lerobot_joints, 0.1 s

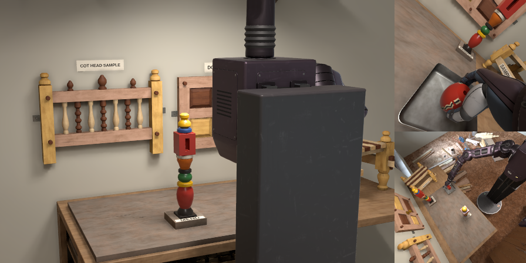R joints 65 57 -113 52 101 -11 10, 527 -480 75, 0 0 -100, 98 -22 0, 53, tips 12 7 105, 20 73 106, 5 72 105, -9 36 47, -18 35 42. Torso joints 860. Base. Camera -898 576 631, 89 -41 -19, -42 -91 0
{"j1.pos": 65.4, "j2.pos": 57.4, "j3.pos": -112.7, "j4.pos": 51.9, "j5.pos": 101.1, "j6.pos": -11.2, "j7.pos": 9.6, "grip.pos": 65, "thumb_x.pos": 12.3, "thumb_y.pos": 7.1, "thumb_z.pos": 104.6, "index_x.pos": 19.8, "index_y.pos": 72.7, "index_z.pos": 105.7, "middle_x.pos": 5.3, "middle_y.pos": 72.2, "middle_z.pos": 105.3, "ring_x.pos": -8.6, "ring_y.pos": 35.8, "ring_z.pos": 46.6, "little_x.pos": -18.4, "little_y.pos": 35.0, "little_z.pos": 42.5, "t1.pos": 859.7, "forward.pos": 0.0, "left.pos": 0.0, "turn_left.pos": 0.0}

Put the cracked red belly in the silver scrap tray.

{"j1.pos": 65.3, "j2.pos": 57.3, "j3.pos": -112.7, "j4.pos": 51.8, "j5.pos": 101.1, "j6.pos": -11.0, "j7.pos": 9.7, "grip.pos": 71, "thumb_x.pos": 12.3, "thumb_y.pos": 4.1, "thumb_z.pos": 104.6, "index_x.pos": 19.8, "index_y.pos": 75.7, "index_z.pos": 105.7, "middle_x.pos": 5.3, "middle_y.pos": 75.2, "middle_z.pos": 105.3, "ring_x.pos": -8.7, "ring_y.pos": 36.0, "ring_z.pos": 46.3, "little_x.pos": -18.1, "little_y.pos": 35.0, "little_z.pos": 42.5, "t1.pos": 859.8, "forward.pos": 0.0, "left.pos": 0.0, "turn_left.pos": 0.0}
